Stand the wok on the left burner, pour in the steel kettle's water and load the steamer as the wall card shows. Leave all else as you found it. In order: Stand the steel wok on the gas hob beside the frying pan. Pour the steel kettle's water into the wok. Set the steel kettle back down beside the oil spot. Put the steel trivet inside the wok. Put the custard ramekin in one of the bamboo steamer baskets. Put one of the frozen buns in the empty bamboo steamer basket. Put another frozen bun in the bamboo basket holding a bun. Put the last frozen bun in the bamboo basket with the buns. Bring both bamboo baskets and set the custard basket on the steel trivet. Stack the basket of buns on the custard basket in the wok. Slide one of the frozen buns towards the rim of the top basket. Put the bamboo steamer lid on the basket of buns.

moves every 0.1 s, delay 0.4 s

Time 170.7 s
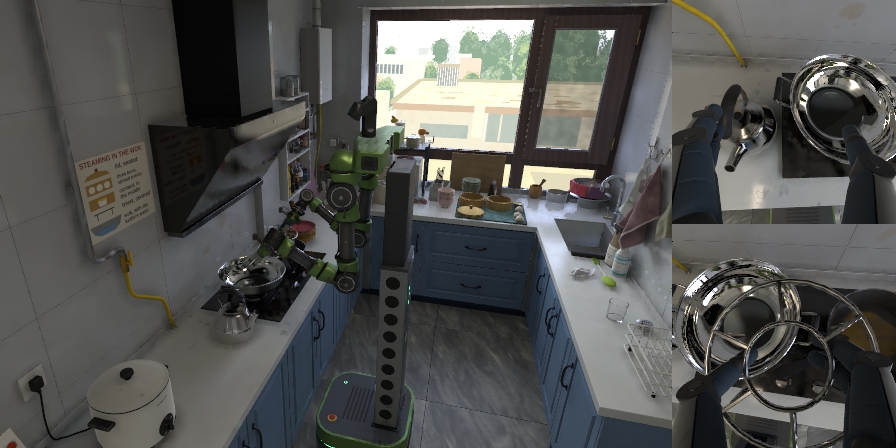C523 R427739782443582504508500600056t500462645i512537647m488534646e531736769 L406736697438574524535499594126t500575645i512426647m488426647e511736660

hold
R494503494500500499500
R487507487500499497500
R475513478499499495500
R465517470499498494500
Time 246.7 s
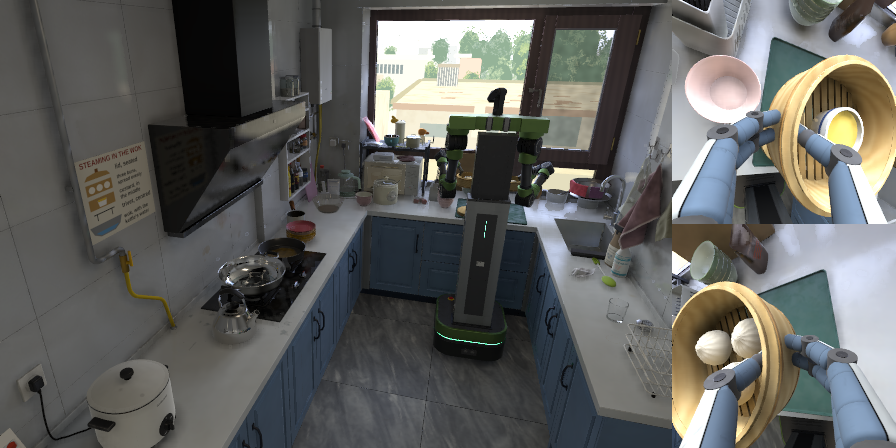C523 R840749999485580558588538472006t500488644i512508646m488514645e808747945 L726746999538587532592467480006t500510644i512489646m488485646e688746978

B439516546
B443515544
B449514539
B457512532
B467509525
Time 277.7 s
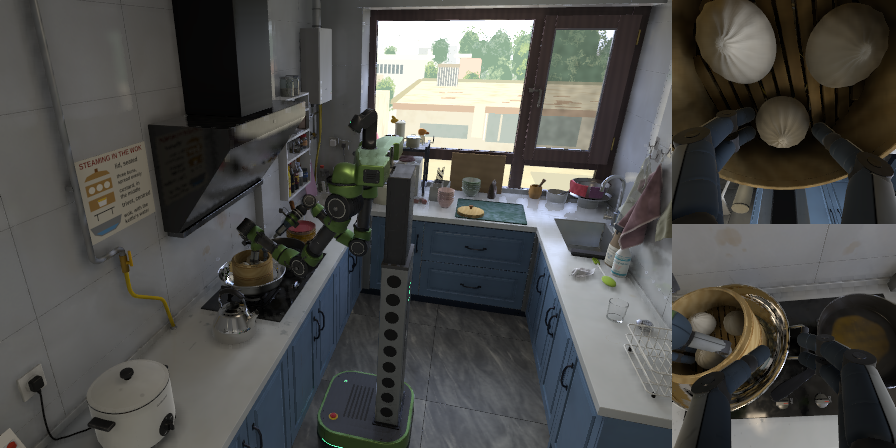C523 R423740786435574518526499597030t500476646i512523646m488523646e531749772 L405766750509600497535500594062t500540645i512460647m488461646e464734691

L495456499508497505500
L494451493512495508500
L494451486516494510500
L496458475518493511500
L497466467519493512500
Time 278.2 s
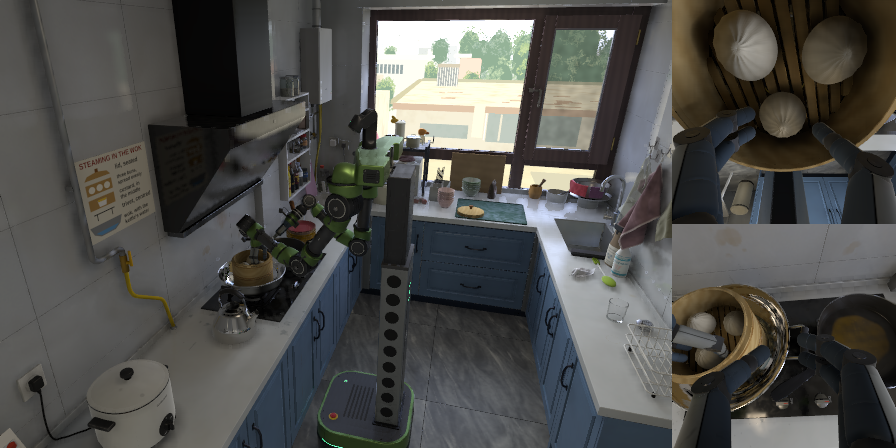C523 R423740786435574518526499597030t500476646i512523646m488523646e531749772 L404757750506600501534497594063t500540645i512460647m488461646e463733691

L498472462520492512500
L498475460520492513500
L499476460519492513500
L499477460519492513500
L499477461519493512500
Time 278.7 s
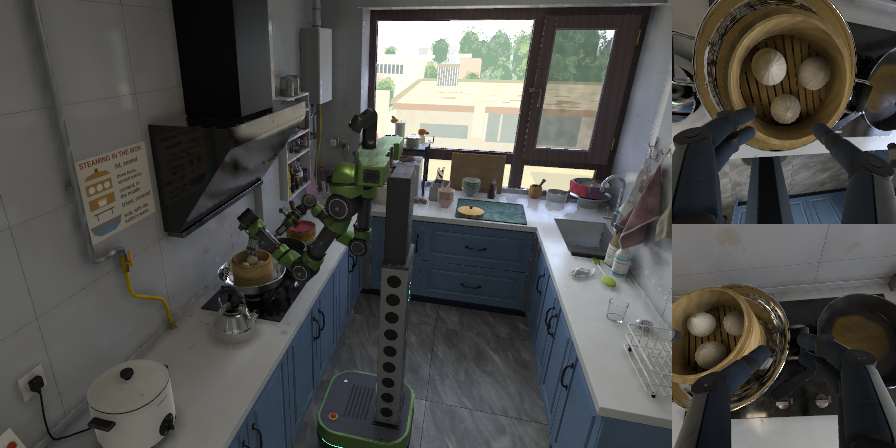C523 R423740786435574518526500597030t500476646i512523646m488523646e531749772 L401740741490596526527478594063t500540645i512460647m488461646e468738681

L498477461519493512500
L498477461519492512500
L498477461519492512500
L499477461520492513500
L499477461520492513500
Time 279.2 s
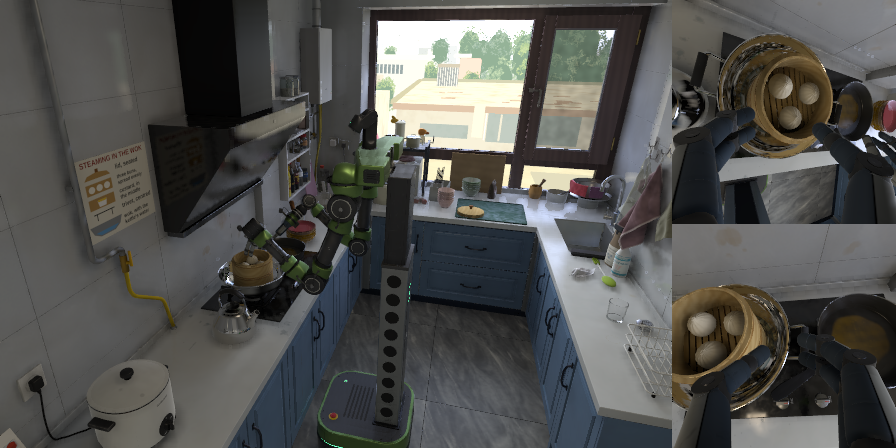C523 R423740786435574518526499597030t500476646i512523646m488523646e531749772 L399730725470582549523456587063t500540645i512460647m488461646e479744669

L499478462519492512500
L499479465518493511500
L499483471514494510500
L499487479511495508500
L500492487
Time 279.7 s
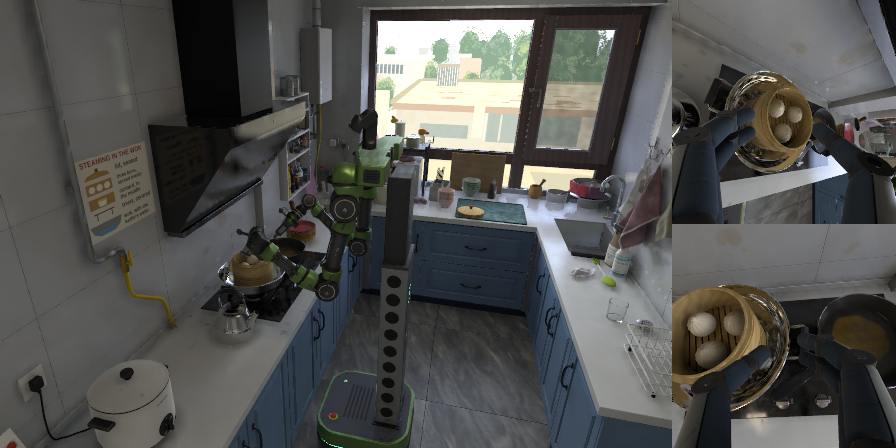C523 R423740786435574518526499597030t500476646i512523646m488523646e531749772 L397720709451558565523437574063t500540645i512460647m488461646e492748663

L500496494
hold
hold
hold
hold
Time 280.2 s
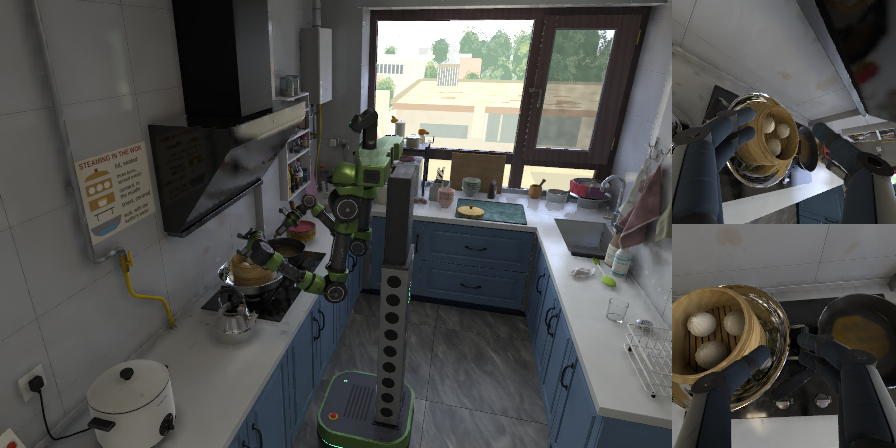C523 R423740786435574518526499597030t500476646i512523646m488523646e530749772 L396715700442543569525429565063t500540645i512460647m488461646e497748662

hold
L502499501
L502500502
hold
hold
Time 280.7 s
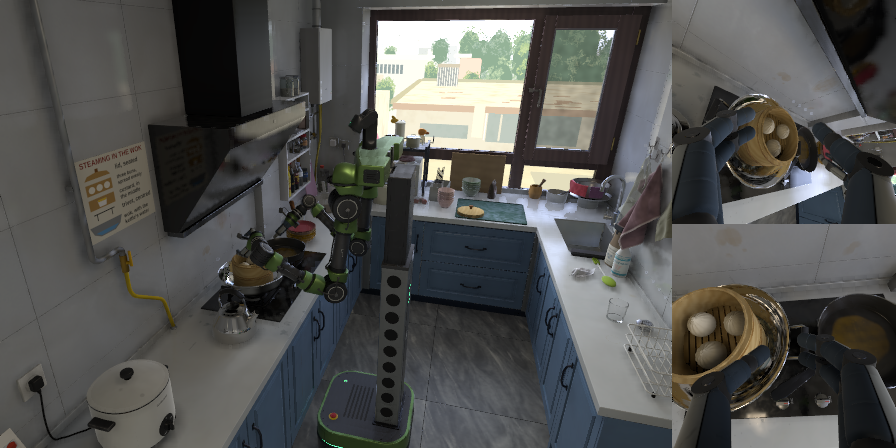C523 R423740786435574518526499597030t500476646i512523646m488523646e530749772 L396715700442543569525429565063t500540645i512460647m488461646e497748662

hold
hold
B495495494
B487487484
R503499501 B478478473
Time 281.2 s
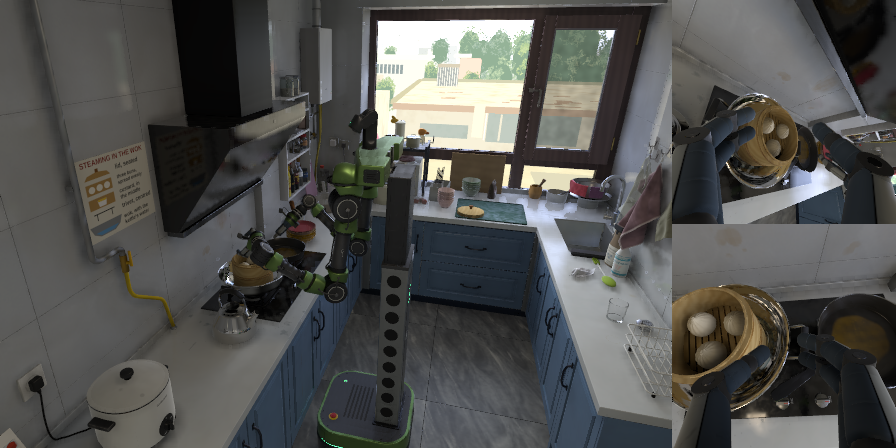C523 R423740786435574518526499597030t500476646i512523646m488523646e530749772 L396715701442543569525429565063t500540645i512460647m488461646e497748662

B470470464
B462463455
B457458449
B454456445
B453456444
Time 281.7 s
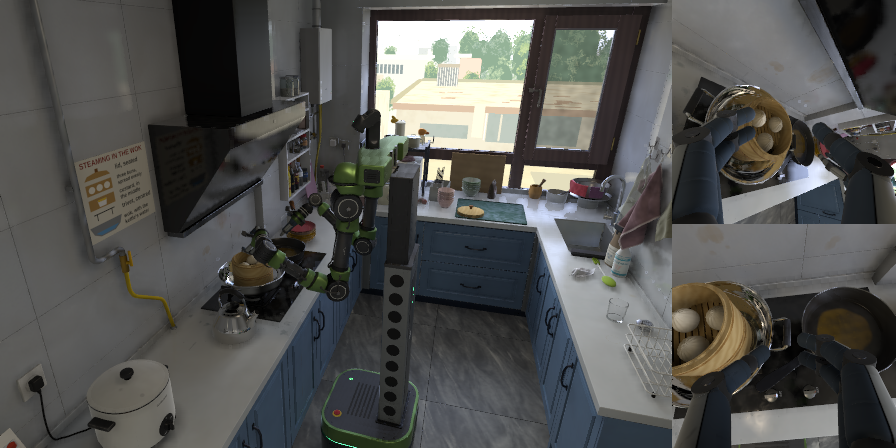C523 R438741799437574523533499595030t500476646i512523646m488523646e546749778 L405715716447543573529428563063t500540645i512460647m488461646e505748671

B454457445
B458460450
B464465456
B471471463
B478479473
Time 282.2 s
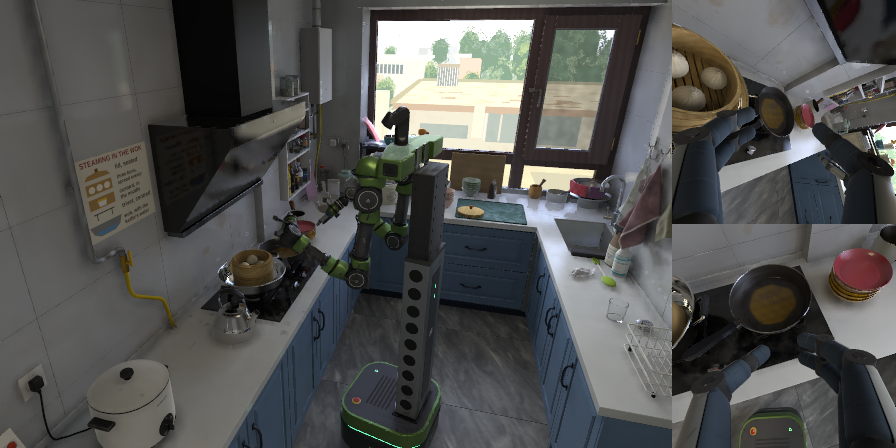C523 R489740833442574534551500586030t500476646i512523646m488523646e589749790 L441715759463543582542429556063t500540645i512460647m488461646e527748694

B487488484
B496494493
L496501497 B503491492
B507480484
B509467472
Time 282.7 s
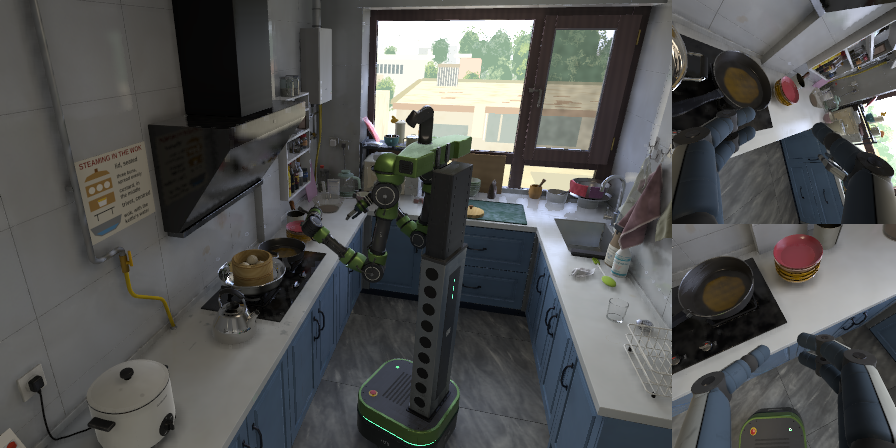C523 R522740848447574541561500579030t500476646i512523646m488523646e615749793 L466714780472543586548429551063t500540645i512460647m488461646e543748704

B511456463
B512447455
B513440450
B514437447
B515437447
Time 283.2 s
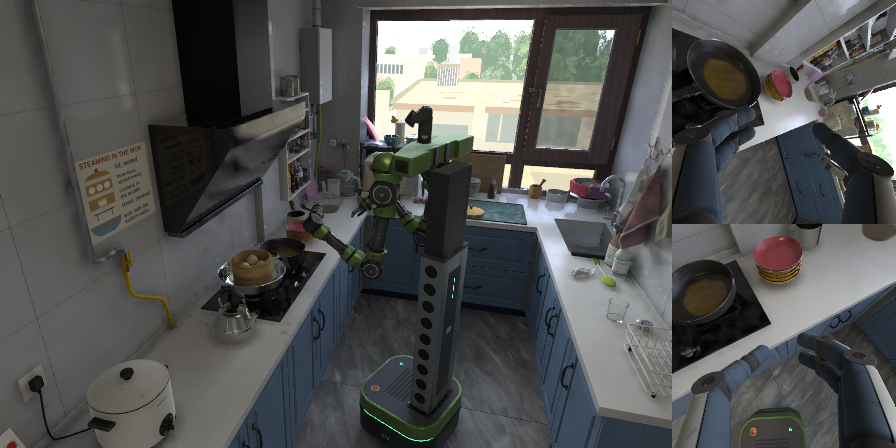C523 R534740865451574545567499574030t500476646i512523646m488523646e625749804 L472715801480543588552428547063t500540645i512460647m488461646e546748721

B514439448
B513443451
B512450456
B510459464
B507469473
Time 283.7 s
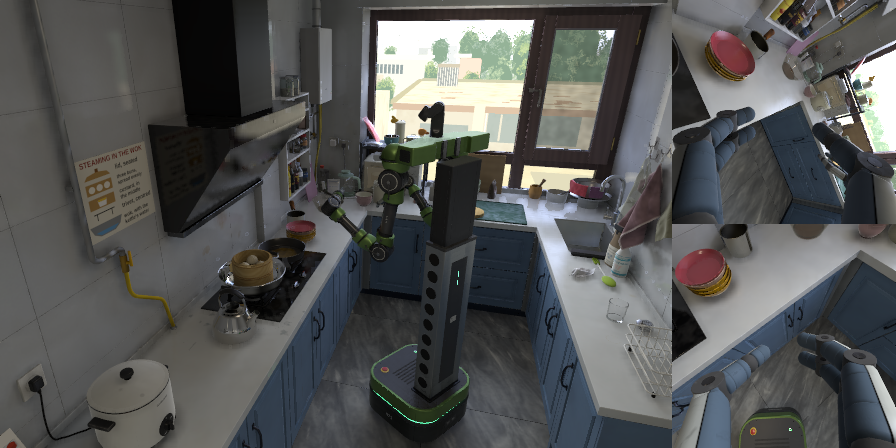C523 R578741906460574554580499560030t500476646i512523646m488523646e654749828 L505715855497543590560429536063t500540645i512460647m488461646e560748762

B505481483
B503492492
B506494493
B514488485
B524479473
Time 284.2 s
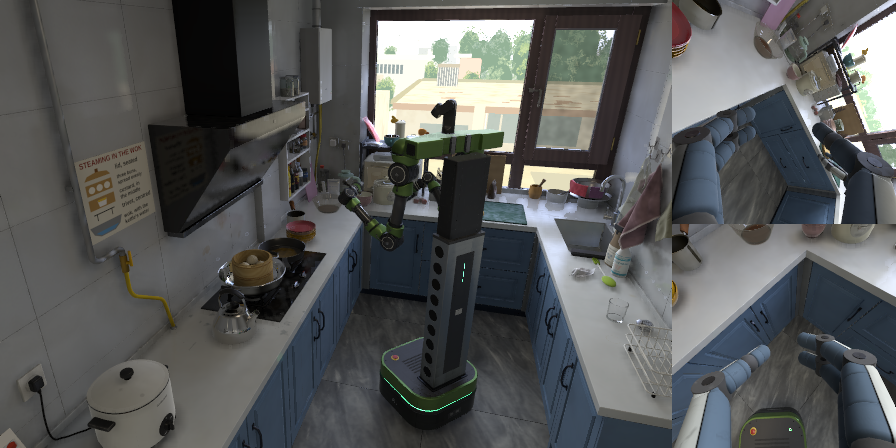C523 R609741927466574558587500550030t500476646i512523646m488523646e675749840 L531715885508543590564429529063t500540645i512460647m488461646e573748786

B532470462
B538463453
B543458447
B546455444
B546455443
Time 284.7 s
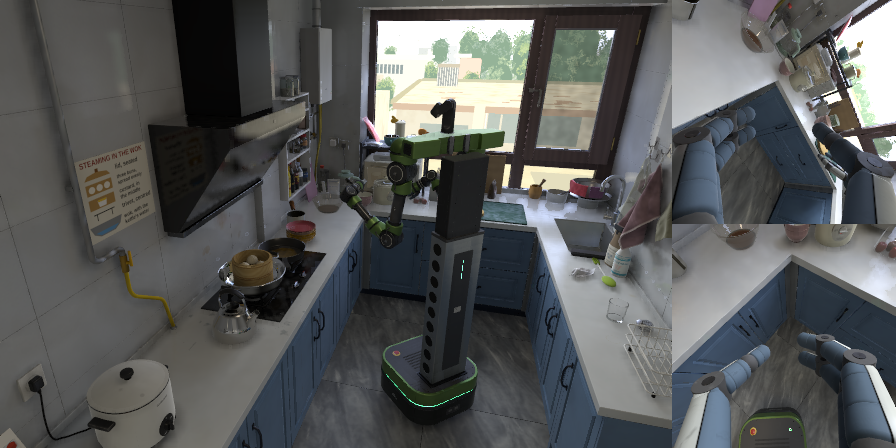C523 R620740938472574561590499543030t500476646i512523646m488523646e681749849 L539715903515542589566428523063t500540645i512460647m488461646e576748803

B545456444
B542459447
B538463453
B532470461
B524477470
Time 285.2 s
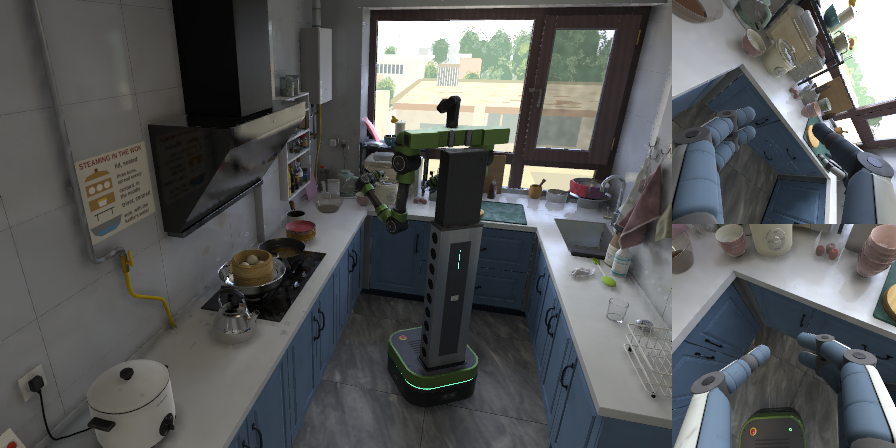C523 R663741973484574565597499524030t500476646i512523646m488523646e703749871 L576715955533543584569429510063t500540645i512460647m488461646e590748847

B515486481
B507494492
B506498494
B513497488
B525494479
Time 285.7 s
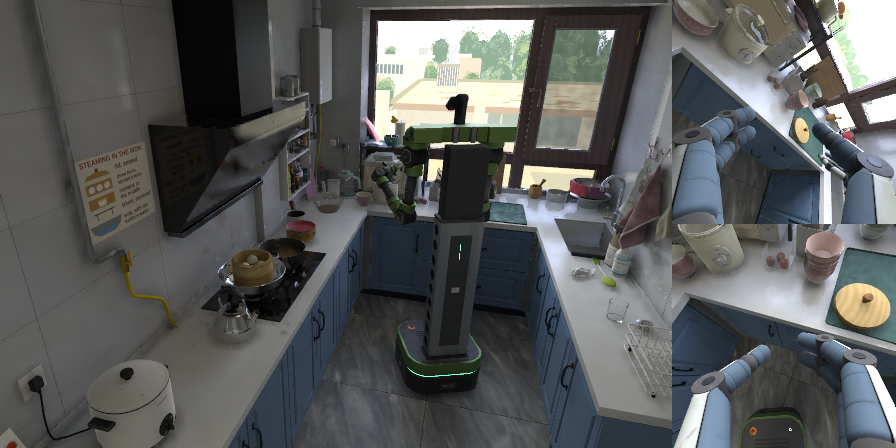C523 R694741989493574566599500511030t500476646i512523646m488523646e719749882 L605715983543543579570429501063t500540645i512460647m488461646e604748873

B535491471
B543488463
B549485457
B554484453
B556484451
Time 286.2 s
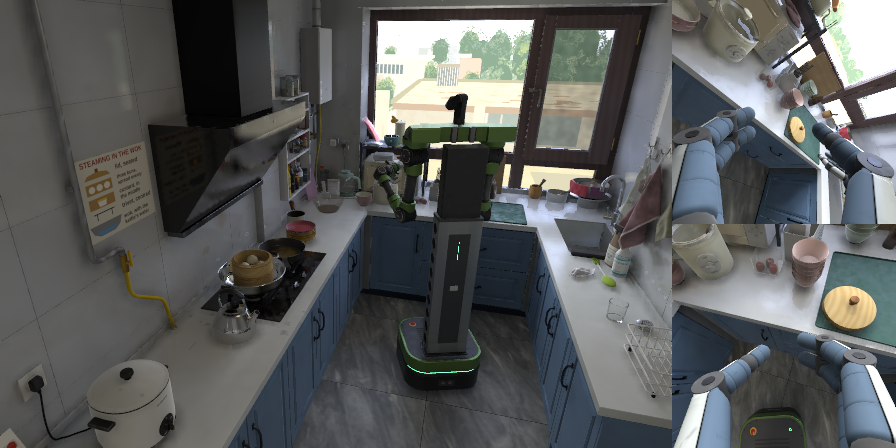C523 R701739994497574567600499505030t500476646i512523646m488523646e722749889 L612714993548542577570428496063t500540645i512460647m488461646e607748887

B555484450
B554484451
B551485454
B547486459
B540488465
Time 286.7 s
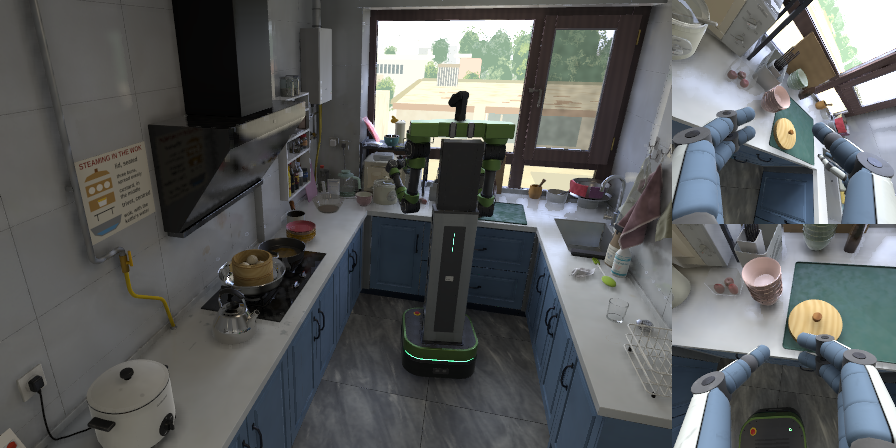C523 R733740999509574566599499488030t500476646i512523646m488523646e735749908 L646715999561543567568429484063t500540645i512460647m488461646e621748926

B531491472
B521495480
B512497489
hold
hold
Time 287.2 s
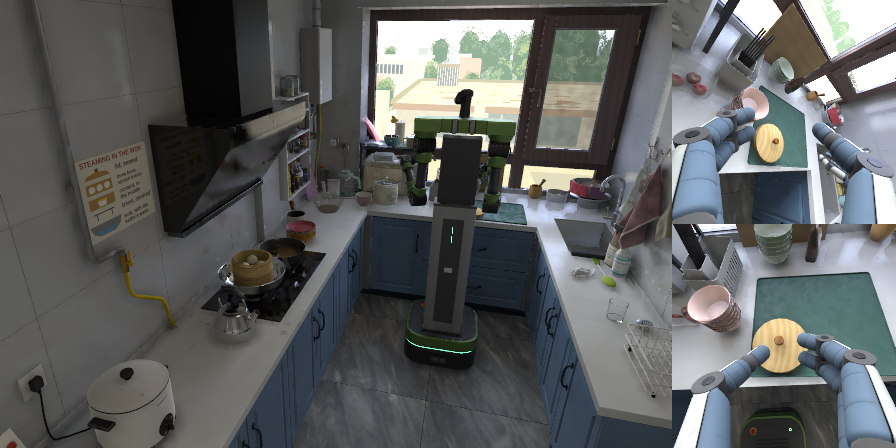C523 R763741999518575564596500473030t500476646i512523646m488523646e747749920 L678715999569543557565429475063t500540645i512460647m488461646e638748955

hold
hold
hold
R499509504498500501500t500495500i500505500m500505500
R495517507496501501500t500488500i500512500m500512500
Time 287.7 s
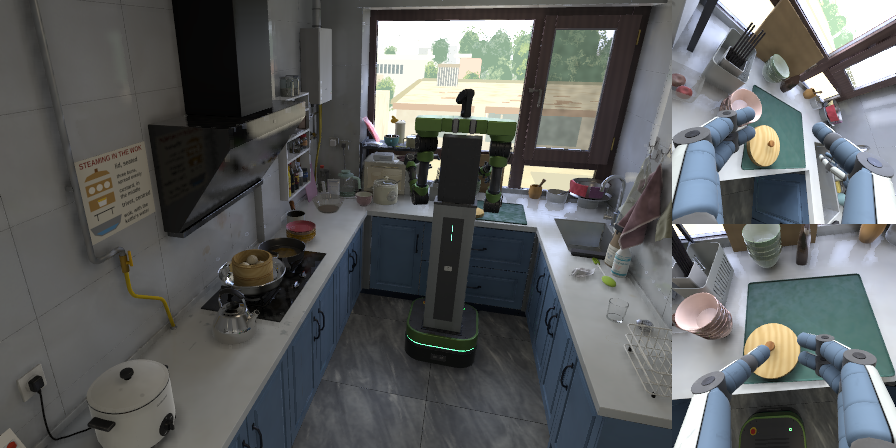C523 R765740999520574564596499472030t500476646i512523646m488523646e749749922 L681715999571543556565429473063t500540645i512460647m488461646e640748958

R490531512492502502500
R487542517490502503500
R485551521488503504500m500503500
R485556523487503505500
R484556523486503505500
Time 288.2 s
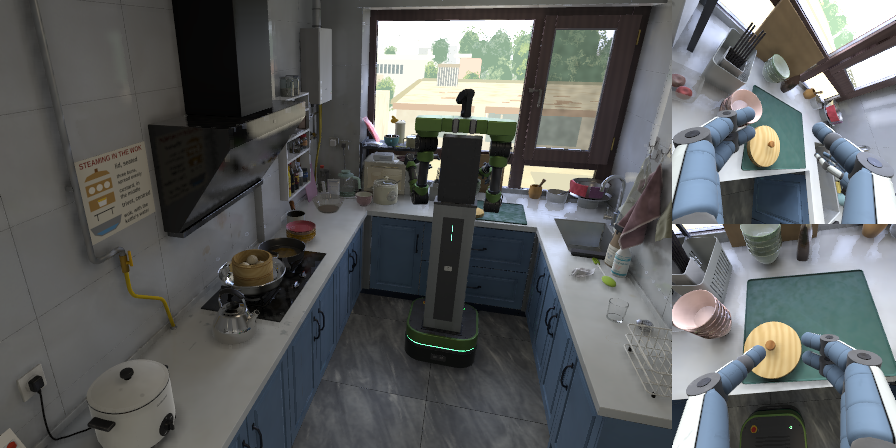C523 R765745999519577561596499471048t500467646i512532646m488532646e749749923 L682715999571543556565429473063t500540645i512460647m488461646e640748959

R485553522487502505500
R488543517490502504500
R491532512493501503500
R495518506
R497508502
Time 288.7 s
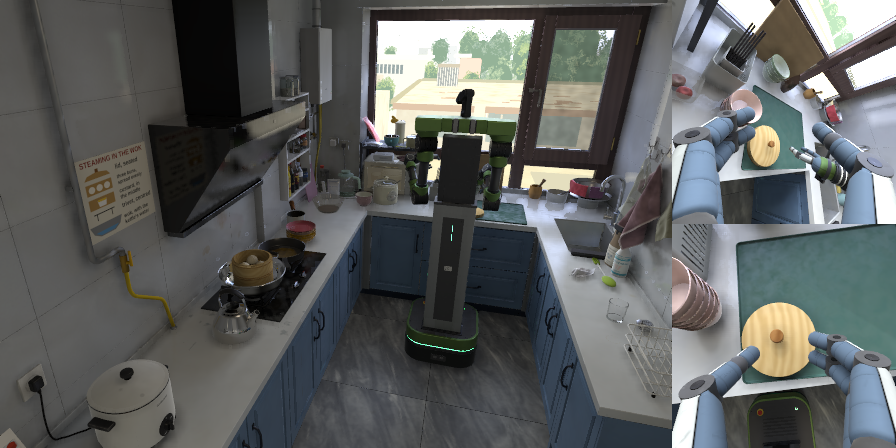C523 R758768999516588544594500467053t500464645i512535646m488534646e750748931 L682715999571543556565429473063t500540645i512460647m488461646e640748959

R499502500499500500500 L500499498
hold
hold
R500499499
hold
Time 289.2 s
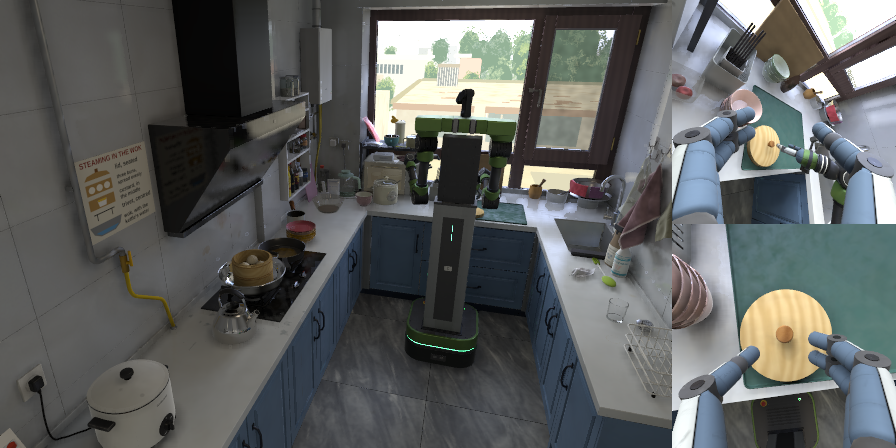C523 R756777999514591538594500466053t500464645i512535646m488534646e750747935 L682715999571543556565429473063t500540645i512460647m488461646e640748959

hold
hold
R501499498
hold
hold
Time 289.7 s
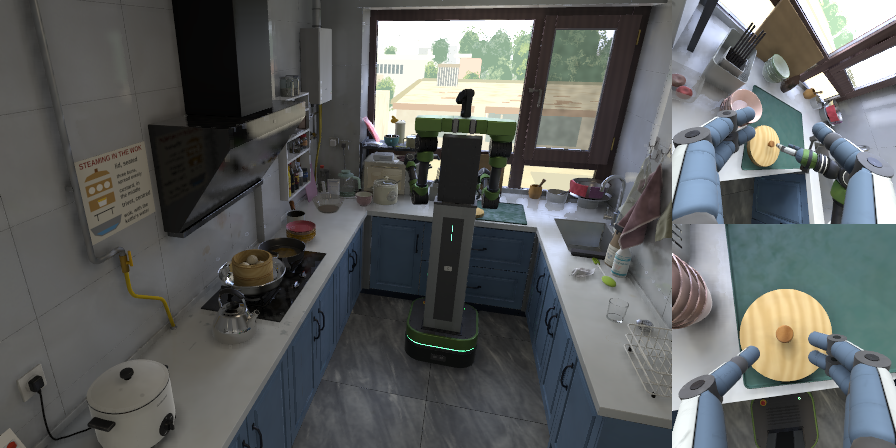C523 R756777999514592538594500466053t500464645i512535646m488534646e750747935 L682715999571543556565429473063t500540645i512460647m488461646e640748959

R500499499
hold
hold
R500508501
R501519504
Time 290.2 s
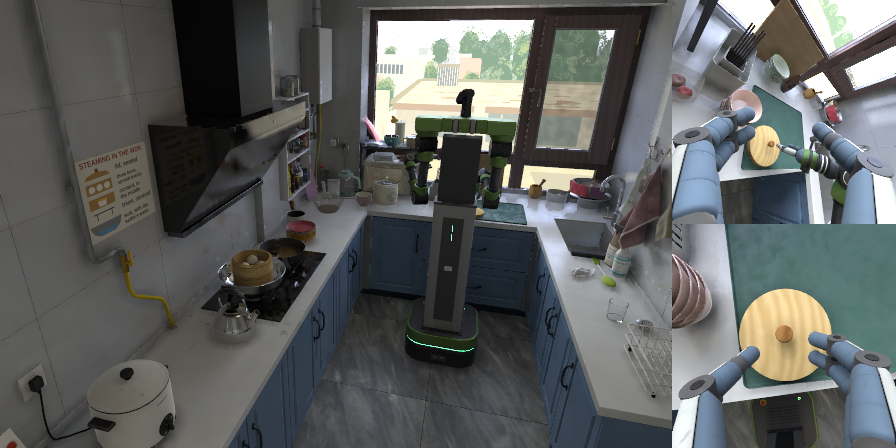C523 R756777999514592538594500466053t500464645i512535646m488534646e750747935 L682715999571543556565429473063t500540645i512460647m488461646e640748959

R502531507
R503538509501500500500
R503538510
R504534509
R503529508
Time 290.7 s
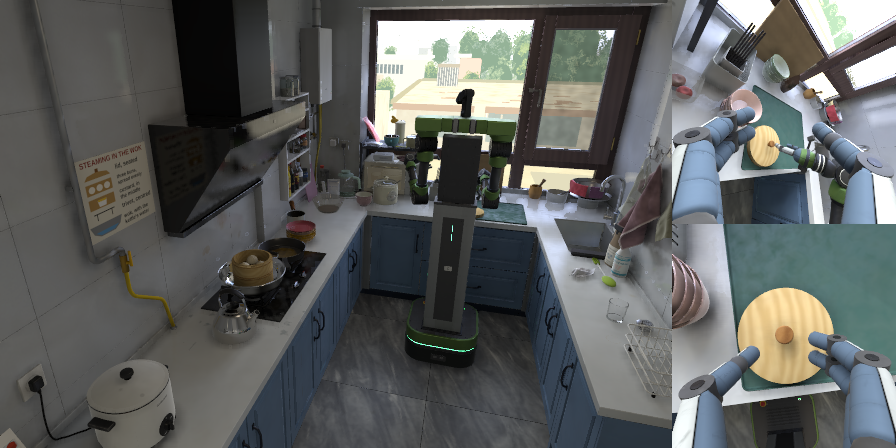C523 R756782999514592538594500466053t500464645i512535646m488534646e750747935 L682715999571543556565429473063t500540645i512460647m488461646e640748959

R503524506
R502515504
R501507501
hold
hold
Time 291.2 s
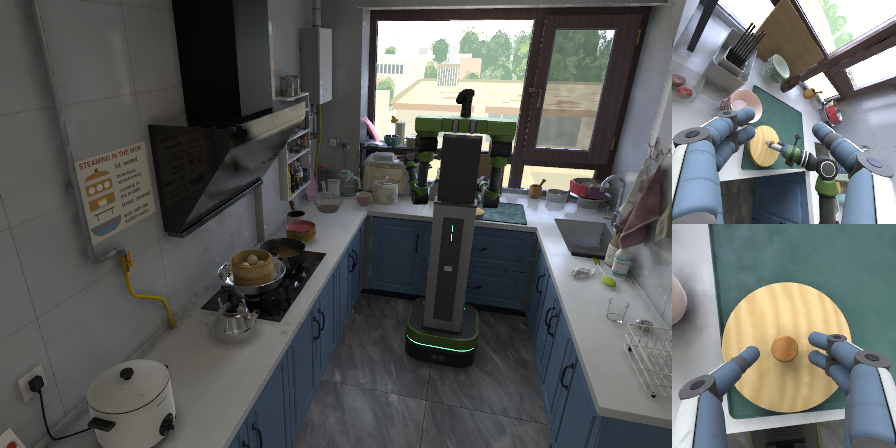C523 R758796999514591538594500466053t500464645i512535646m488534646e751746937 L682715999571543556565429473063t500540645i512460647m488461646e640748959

Rt500504500i500496500m500496500 Lt500504500i500496500m500496500
Rt500512500i500488500m500488500 Lt500513500i500488500m500487500
Rt500512500 Lt500520500i500480500m500480500
Rt500512500i500489500m500488500 Lt500522500i500477500m500476500
Rt500512500i500489500m500488500 Lt500517500i500482500
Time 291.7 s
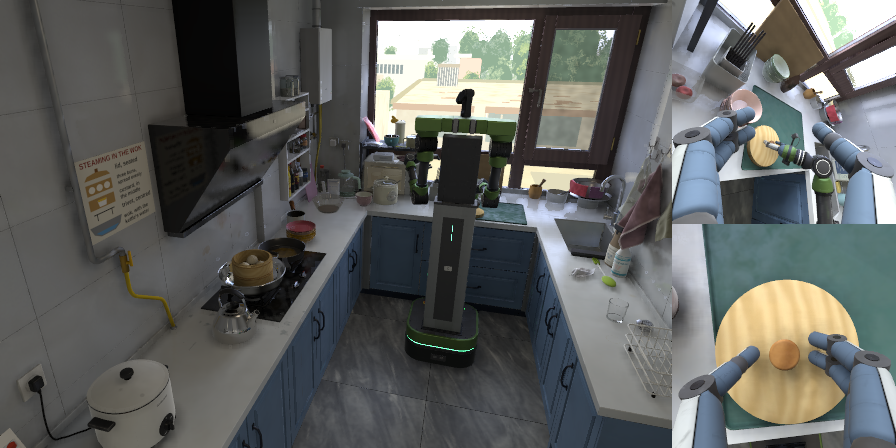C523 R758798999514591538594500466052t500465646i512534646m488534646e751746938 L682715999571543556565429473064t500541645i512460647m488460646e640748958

Rt500505500i500496500m500496500
Rt500504498i500498499m500497499
Rt500510494i500494497m500493496
R500498500t500513494i500492497m500490496 Lm500499500
R500490500t500514495i500490497m500488496
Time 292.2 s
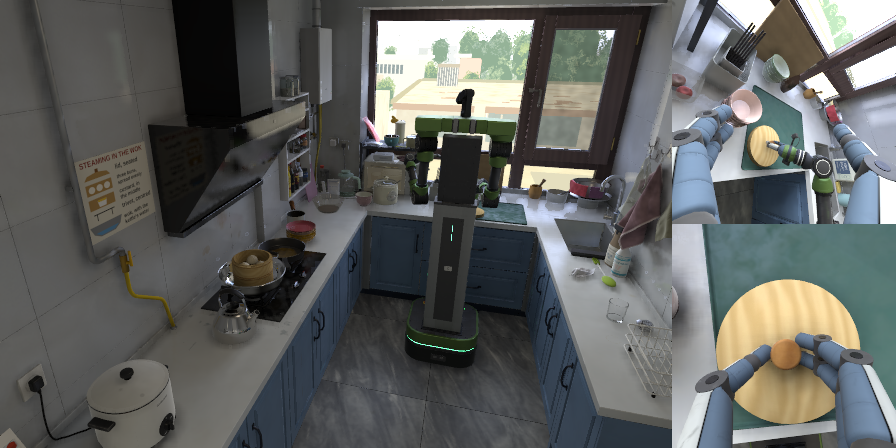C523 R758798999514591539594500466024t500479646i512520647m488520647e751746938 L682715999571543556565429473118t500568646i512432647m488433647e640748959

R500480499
R500465499i500490497
R500452498m500488496
R501440498500501500500
R503434496500502500500t500515495i500489497m500486496
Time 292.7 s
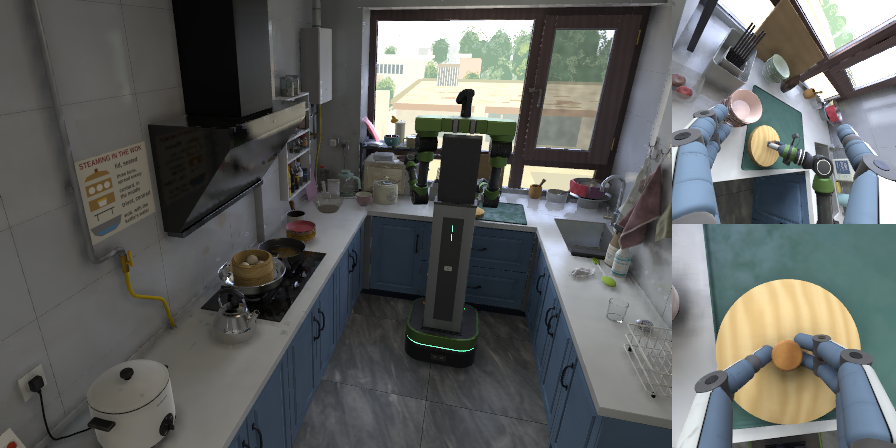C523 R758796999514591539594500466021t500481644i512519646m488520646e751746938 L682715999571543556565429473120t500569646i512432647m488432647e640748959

R508433492500504500500t500517494i500487496m500484495
R514435487500505500500t500519492i500486495m500483494
R521437482500507500500
R526440478500509500500t500518492i500486495
R529442475500511500500
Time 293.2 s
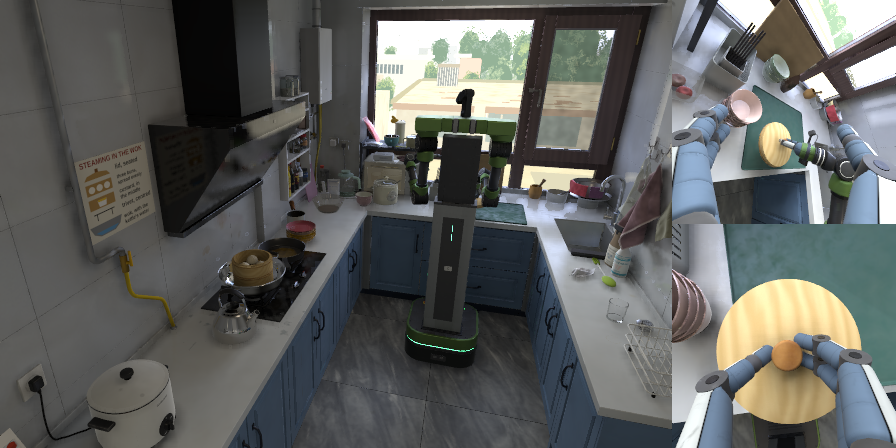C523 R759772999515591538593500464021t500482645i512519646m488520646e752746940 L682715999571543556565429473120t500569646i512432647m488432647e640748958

R530443473500511500500
R529445474499511500500
R527448475499511500500
R523457480500509500500
R517468484500507500500
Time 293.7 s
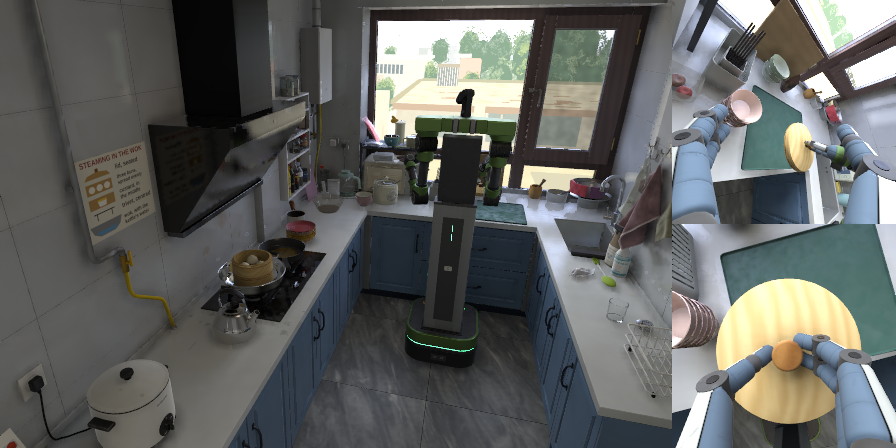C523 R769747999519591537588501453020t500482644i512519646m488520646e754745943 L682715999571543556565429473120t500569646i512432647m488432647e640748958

R510481490
hold
hold
hold
hold
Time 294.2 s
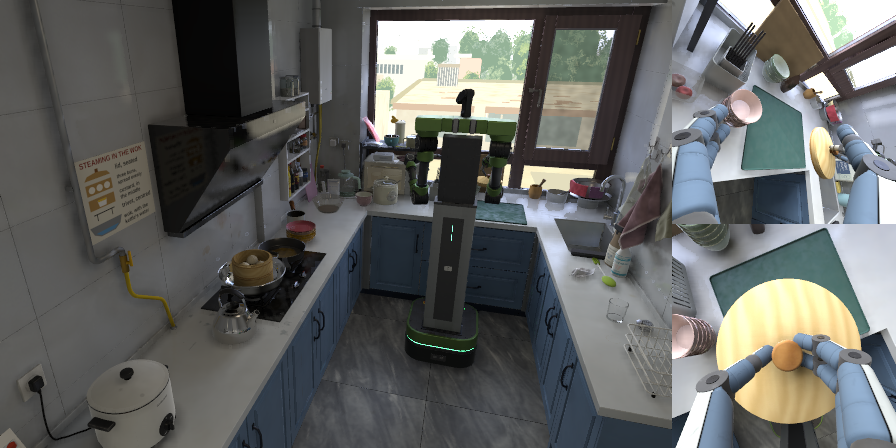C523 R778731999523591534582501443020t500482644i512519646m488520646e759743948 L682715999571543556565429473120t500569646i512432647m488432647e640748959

hold
hold
L499499498
hold
hold
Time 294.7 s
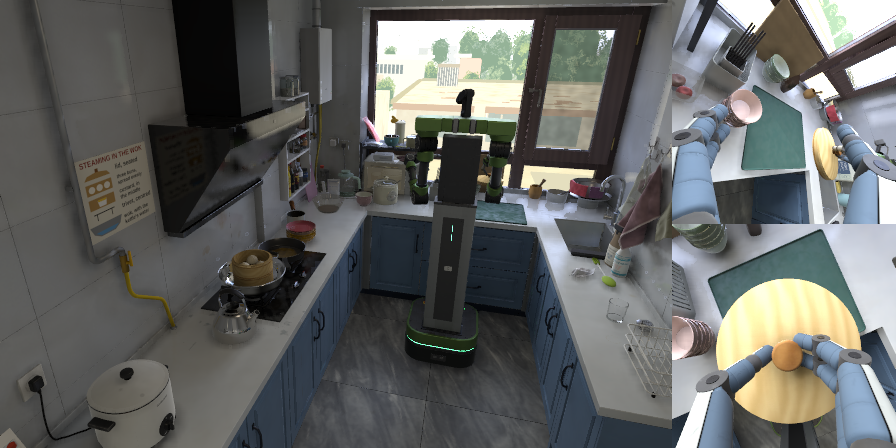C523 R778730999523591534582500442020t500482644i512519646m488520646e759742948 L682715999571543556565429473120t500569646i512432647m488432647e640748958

hold
B499500501
B493501505
B483504514
B471507524
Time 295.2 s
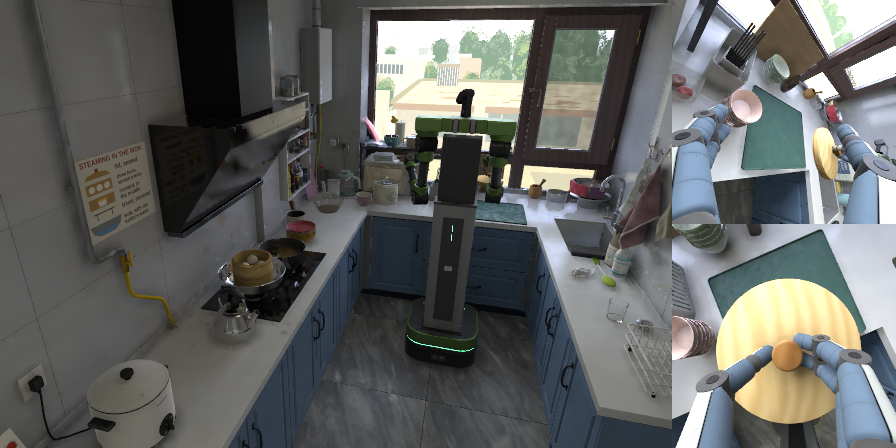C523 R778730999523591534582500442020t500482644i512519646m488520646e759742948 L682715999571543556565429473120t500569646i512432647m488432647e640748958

B459508533
B449510541
B442511547
B438512550
Rt500517493i500485494m500482493 B436511552
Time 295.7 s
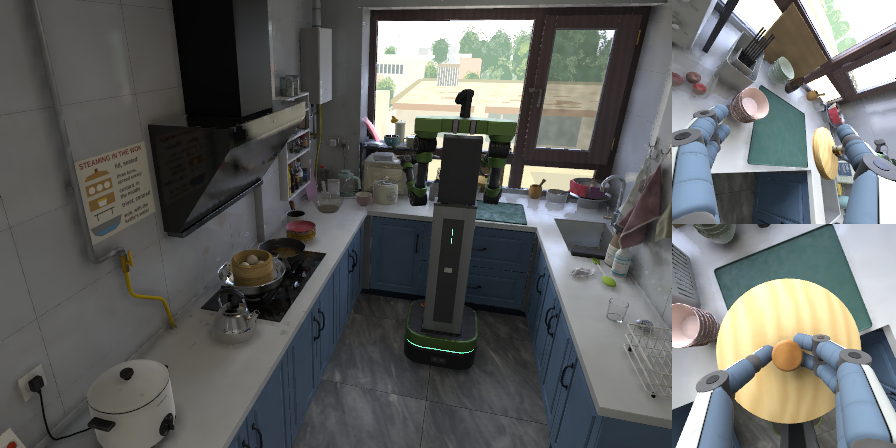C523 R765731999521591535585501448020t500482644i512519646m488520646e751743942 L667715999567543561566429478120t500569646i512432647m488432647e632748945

B437511552
B441510550
B446510545
B454509538
B463508530
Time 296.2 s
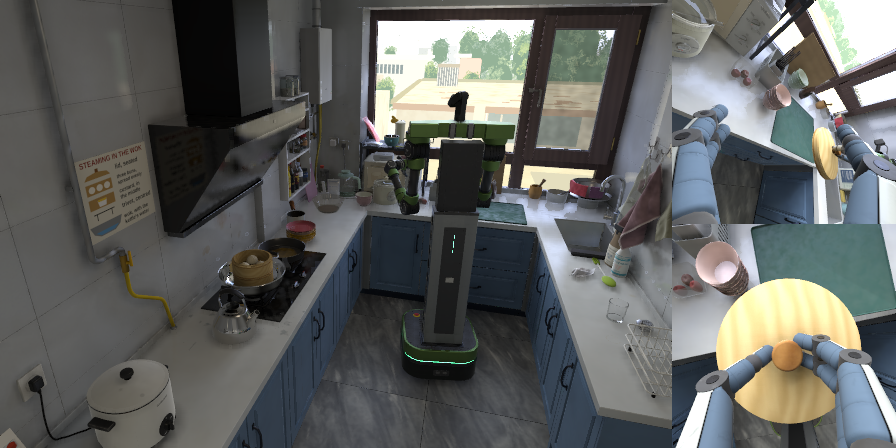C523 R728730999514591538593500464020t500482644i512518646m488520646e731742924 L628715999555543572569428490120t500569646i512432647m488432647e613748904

B475505521
B487503511
B494503506
B491508511
B482516521
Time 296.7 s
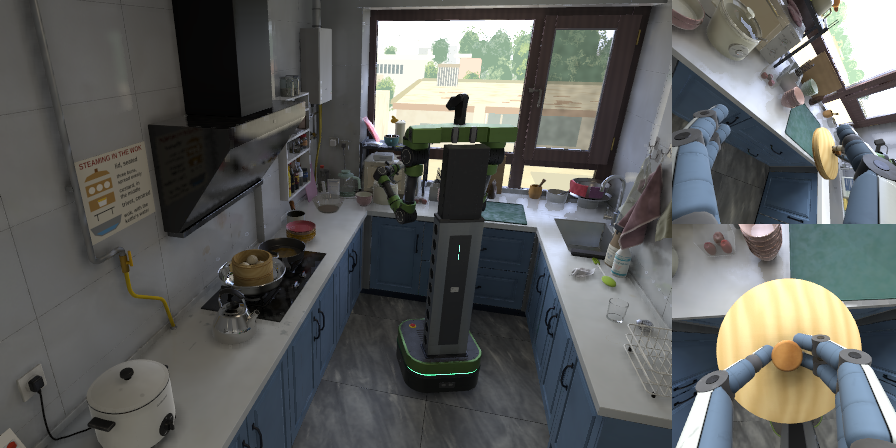C523 R704730993509591540597500477020t500482644i512518646m488520646e719742908 L605714980545542579570428499120t500569646i512432647m488432647e605748873

B471524532
B462531541
B455536548
B451539552
B449540555
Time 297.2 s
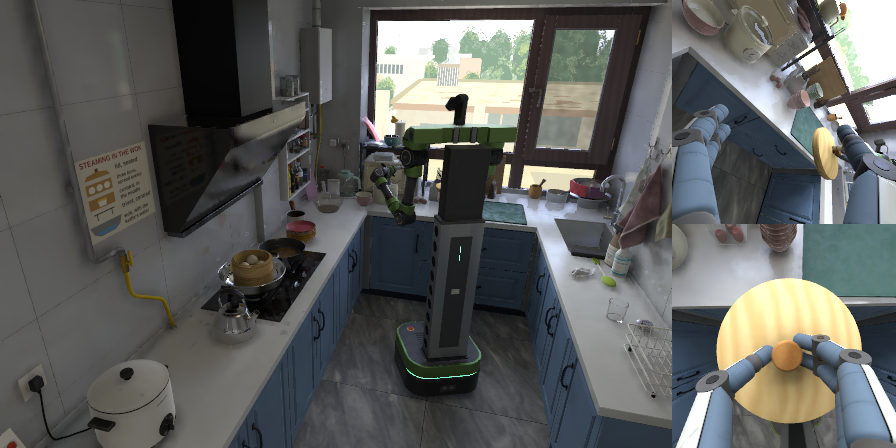C523 R692732990506592540599501483020t500482644i512518646m488520646e709742903 L594715971539544581570429504120t500569646i512432647m488432647e598748861

B450540555
B452538553
B456535549
B462530543
B469525535
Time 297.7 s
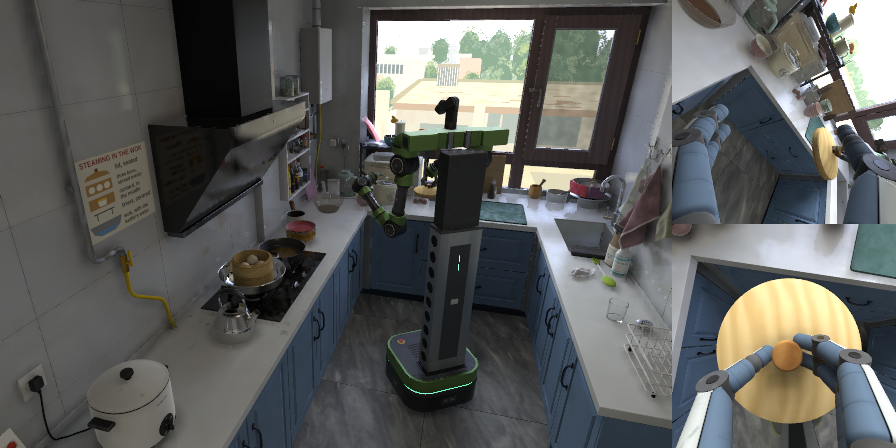C523 R646730961499591541600500502020t500482644i512518646m488520646e681742882 L553715923523543587568428517120t500569646i512432647m488432647e580748819

B478518525
B488511514
B496506506
B498510509
B495520519
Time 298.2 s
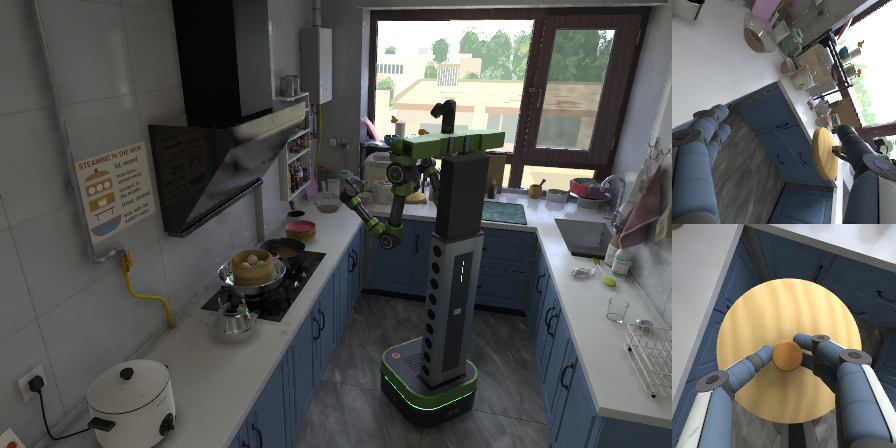C523 R617730935493591541599500517020t500482644i512518646m488520646e664742863 L531715885510542590564428526120t500569646i512432647m488432647e572748786

B490533530
B485544539
B482553547
B480558552
B480561555
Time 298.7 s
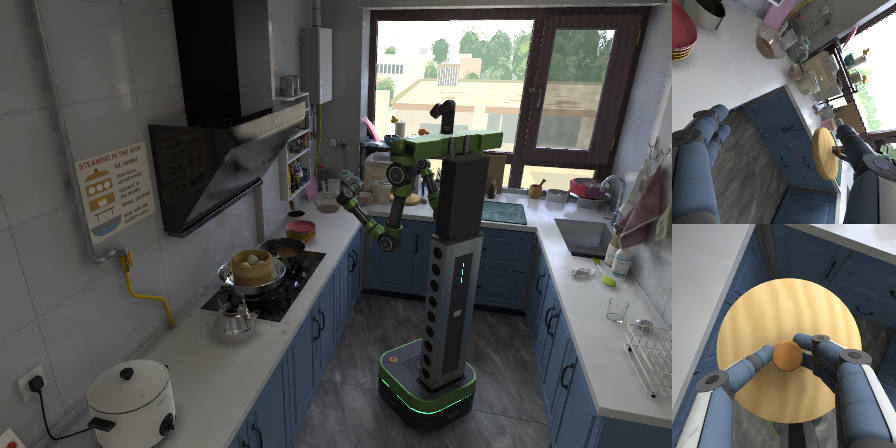C523 R604732930490592539597501523020t500482644i512518646m488520646e653742858 L521715875505544590563429531120t500569646i512432647m488432647e567748775

B480561556
B480558554
B481554550
B484548545
B488539537
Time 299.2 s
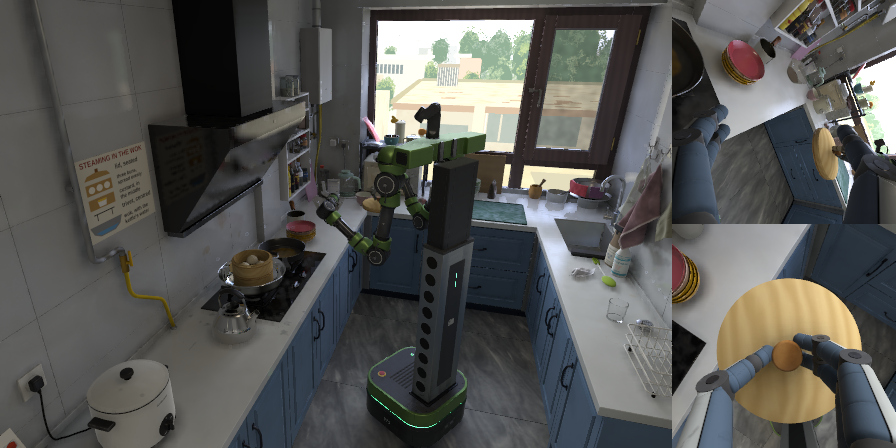C523 R555730893483591537591500541020t500482644i512518646m488520646e618742834 L484715823487543589556428542120t500569646i512432647m488432647e549748737

B491529527
Rt500516494 B495518516
B499508508
B506506508
B514514517
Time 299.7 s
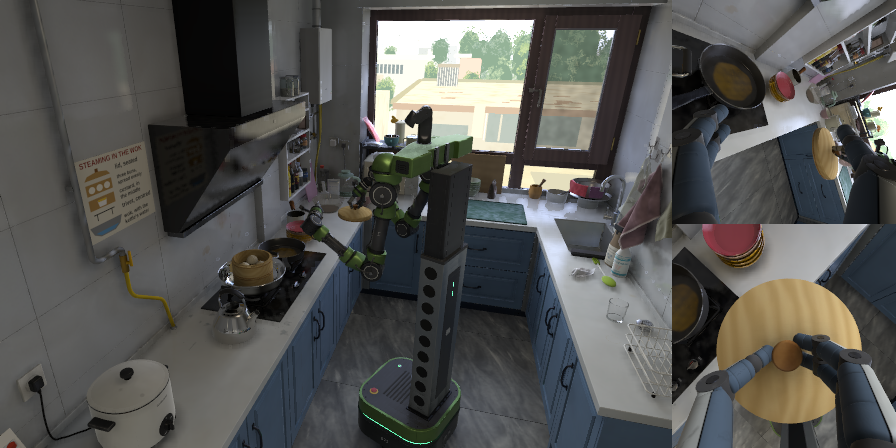C523 R523730860478591535584500555020t500482644i512518646m488520646e595742812 L464715779474543587549428550120t500569646i512432647m488432647e542748705

B522525529
B529535539
B535543547
B539548552
B540550555
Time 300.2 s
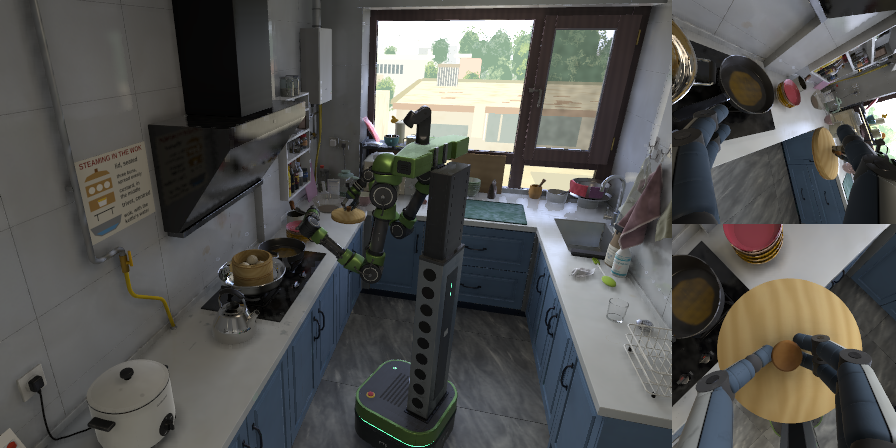C523 R510731855475591532580502559020t500481645i512518645m488519646e582742809 L456714771468543584546429553120t500569646i512432647m488432647e535748699

B540550555
B538548553
B535543549
B530536542
B524529533
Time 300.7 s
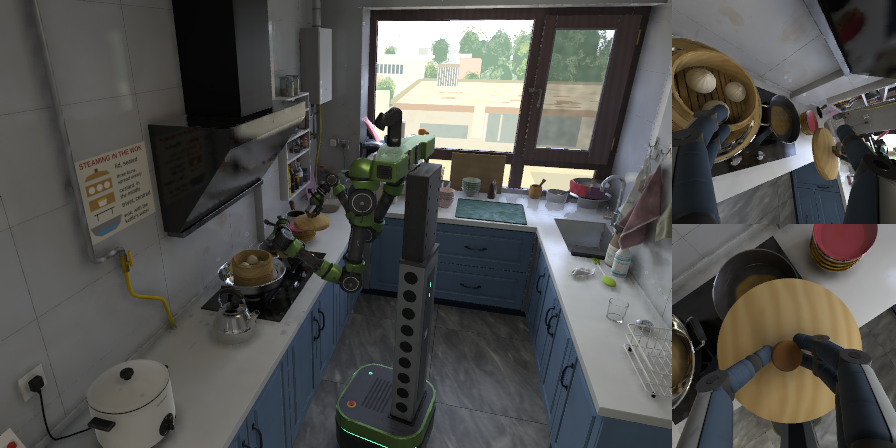C523 R455731825470591527568500574020t500481645i512518645m488519646e537742795 L417715732453543577535428561120t500569646i512432647m488432647e512748678

B517520523
B508509512
hold
hold
hold
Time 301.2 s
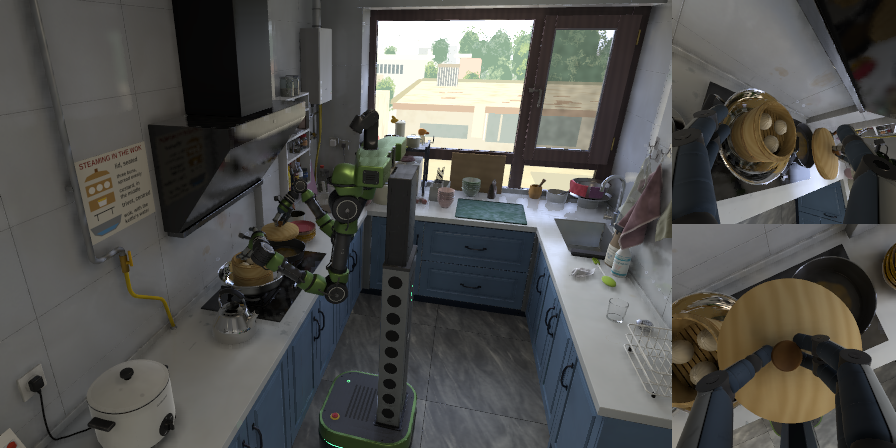C523 R420731796466591523556500583020t500481645i512518645m488519646e506742779 L396715699443543570526428565120t500569646i512432647m488432647e498748660

hold
hold
hold
hold
hold
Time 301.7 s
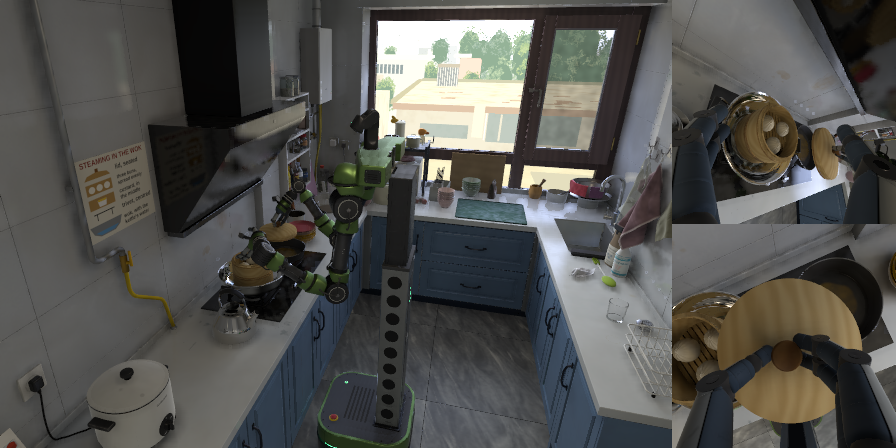C523 R421730797466591522556501583020t500481645i512518645m488519646e505742779 L398714700442543569526429565120t500569646i512432647m488432647e498748660

hold
hold
hold
hold
R496499492500499500500
